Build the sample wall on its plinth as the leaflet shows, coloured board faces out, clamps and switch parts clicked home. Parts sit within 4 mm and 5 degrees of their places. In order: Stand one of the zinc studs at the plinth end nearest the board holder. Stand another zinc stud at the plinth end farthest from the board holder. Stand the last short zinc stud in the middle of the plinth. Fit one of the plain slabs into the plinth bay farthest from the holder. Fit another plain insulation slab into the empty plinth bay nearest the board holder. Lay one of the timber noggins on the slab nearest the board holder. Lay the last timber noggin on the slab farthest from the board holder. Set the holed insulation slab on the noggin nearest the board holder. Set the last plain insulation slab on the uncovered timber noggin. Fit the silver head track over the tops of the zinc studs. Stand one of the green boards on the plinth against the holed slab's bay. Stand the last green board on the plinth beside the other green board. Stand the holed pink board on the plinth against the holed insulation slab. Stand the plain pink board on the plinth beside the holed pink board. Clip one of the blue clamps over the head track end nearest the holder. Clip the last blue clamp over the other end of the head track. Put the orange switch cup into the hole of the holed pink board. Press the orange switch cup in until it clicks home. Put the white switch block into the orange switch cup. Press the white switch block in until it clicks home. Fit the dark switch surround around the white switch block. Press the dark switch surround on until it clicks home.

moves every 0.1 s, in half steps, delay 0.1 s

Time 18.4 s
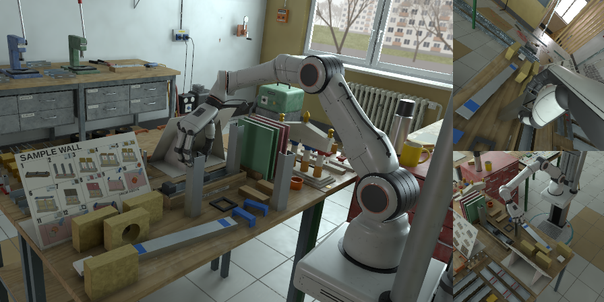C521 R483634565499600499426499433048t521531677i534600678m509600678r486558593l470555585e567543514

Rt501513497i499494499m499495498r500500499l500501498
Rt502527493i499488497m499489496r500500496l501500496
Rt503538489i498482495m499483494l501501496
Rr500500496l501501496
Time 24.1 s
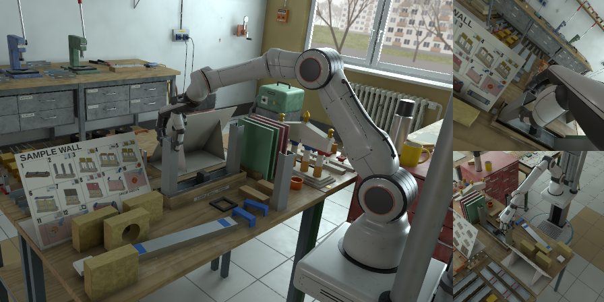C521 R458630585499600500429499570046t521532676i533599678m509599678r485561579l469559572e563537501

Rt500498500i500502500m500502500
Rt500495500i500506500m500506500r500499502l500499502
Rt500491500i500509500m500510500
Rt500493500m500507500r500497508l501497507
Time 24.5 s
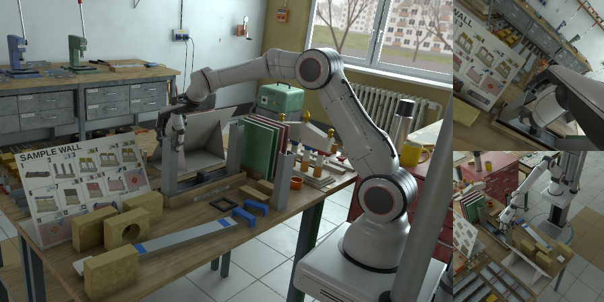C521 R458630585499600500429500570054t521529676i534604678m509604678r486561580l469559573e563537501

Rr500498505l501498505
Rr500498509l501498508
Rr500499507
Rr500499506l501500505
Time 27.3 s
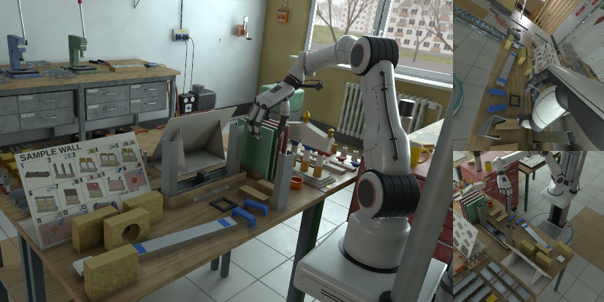C521 R550614590498600501410499457066t521523676i534610678m509609678r486557594l470556584e598527508

R590524499497482497500
R571526499497492497500
R538516498497496497500
R514506497
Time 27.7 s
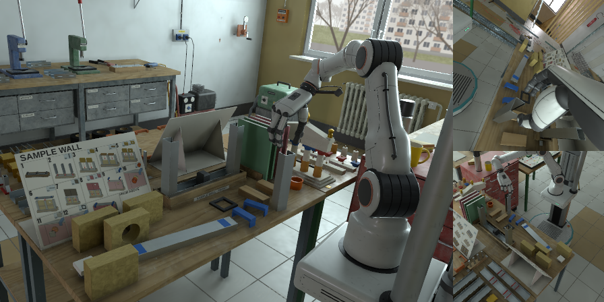C521 R567619590499600501415499447066t521523676i534610678m509609678r486557594l470556584e603529512

hold
hold
hold
hold
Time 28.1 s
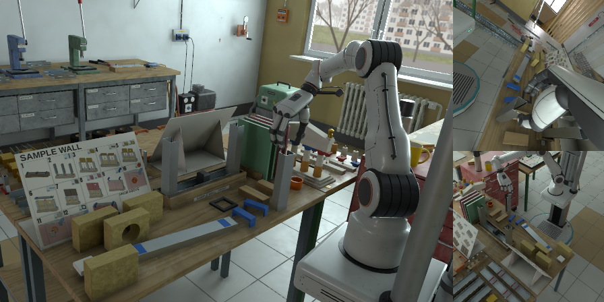C521 R568620590500600500416500446066t521523676i534610678m509609678r486557594l470556584e603530513

hold
hold
R499500496
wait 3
R501518496
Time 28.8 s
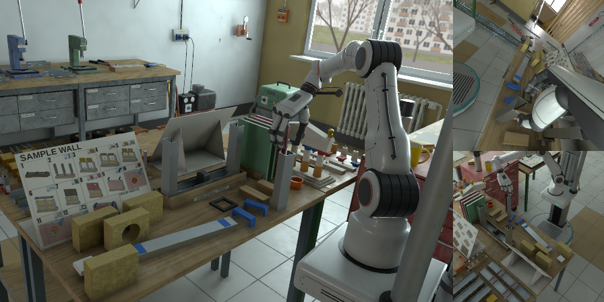C521 R568620590500600500416500446066t521523676i534610678m509609678r486557594l470556584e603530513

R501538496500502502500
R501548496
R501544496
R499540496
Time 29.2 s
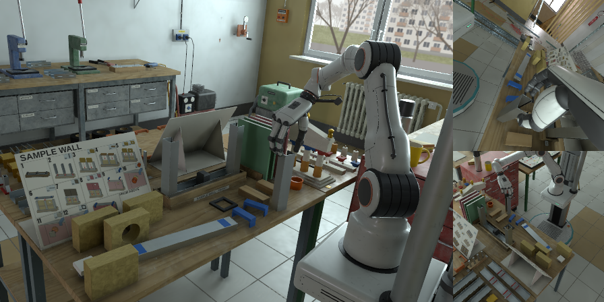C521 R568628590499600499415499447066t521523676i534610678m509609678r486557594l470556584e603531514

R500532498
R500518498
hold
R502498498
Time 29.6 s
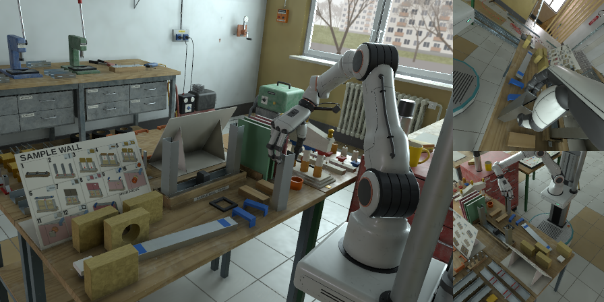C521 R567634589499600499415499447066t521523676i534610678m509609678r486557594l470556584e603532516

hold
Rt500503500i500497500m500497500
Rt500505500i500495500m500495500
Ri500495500m500495500
Rt500504500i500495500m500495500
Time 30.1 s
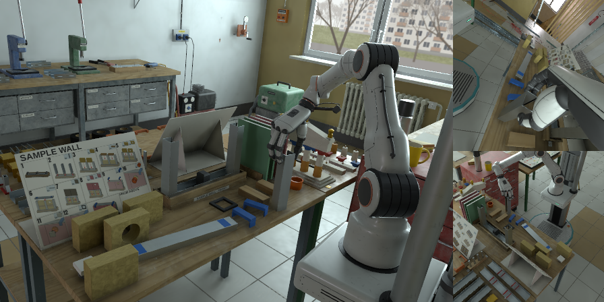C521 R568634590499600500415499447059t521526676i534606678m509606678r486557594l470556584e603532516

Rt500504500i500495500m500495500
Ri500495500m500495500
Rt500503500i500495500m500495500
Rt500503500i500495500m500495500
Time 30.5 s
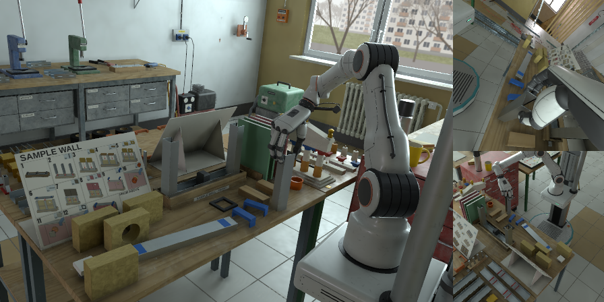C521 R568634590499600500415499447049t521530676i533600678m509600678r486557594l470556584e603532516

Rt500499500i500495500m501500500
Rt500505499i500497499m500497499
Rt502520496i499492498m500491497r500500497l501500498
Rt503534491i498486496m499485495r500500496l501500496
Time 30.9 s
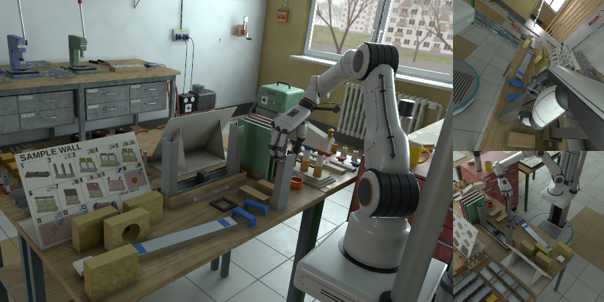C521 R568634590499600500415499447046t521530676i534597678m509598678r486557594l470556584e603532516

R500494498t504537489i498483495m499483493r500500496
R500474498t503537489i498481495m499482493r500500496l501501496
R498448498500502500500r500500496l501501496
R492422500500512500500r500501496
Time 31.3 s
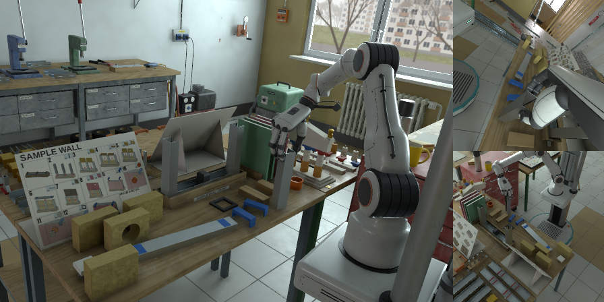C521 R568631590499600500415499447043t521533676i534597678m509597677r486557588l470557579e603532515

R484408503500520500500r500501496l500501497
R475414505500528500500r500501496l500501497
R461426510500534500500
R450438515500536500500r499501496l500501497
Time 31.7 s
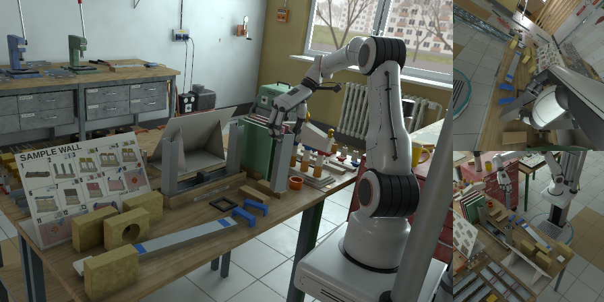C521 R563613591499600500407499463043t521533676i534597678m509597677r486558583l470558575e603527509

R441448519500536500500
R433462520500536500500
R429474521502536502500m499482494r500502499l500501499
R425482522502536502500
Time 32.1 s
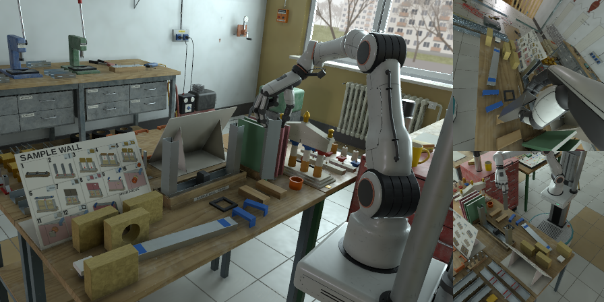C521 R549603595500600498401500490043t521533676i534597678m509597677r486558580l469559573e601525505

R423486523504536501500
R421490525504536501500r499502499
R423492524504536501500
R426498526504536501500
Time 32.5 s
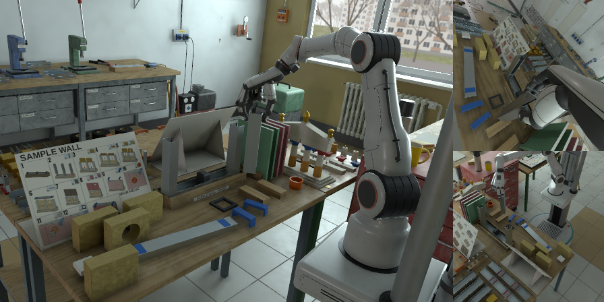C521 R532601601500600498401501517043t521533676i534597678m509597678r486561580l469560572e597525503

R424500526504538501500
R424504526504536501500
R424506528504536501500
R426512528504536501500
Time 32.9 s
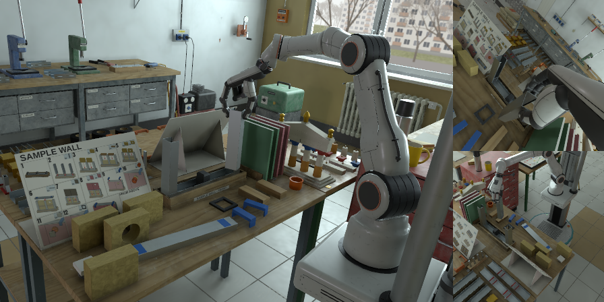C521 R515601607501600498410501544043t521533676i534597678m509597678r485561579l469560572e590526504

R426516528504536501500
R423520531504532501500
R423522531504528501500
R434524526504518501500
